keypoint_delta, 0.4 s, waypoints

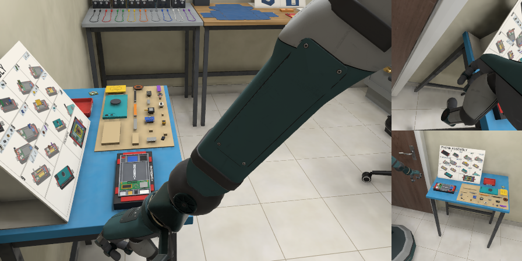R -100 501 367, 1 100 0, -92 1 39, 20, tips 17 22 106, 17 71 108, 6 44 74. Base. Camera 542, 1 53 85, 100 -3 0

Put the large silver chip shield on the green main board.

R500500501504499497496499501t500500500i500500500m500500500 B575500501
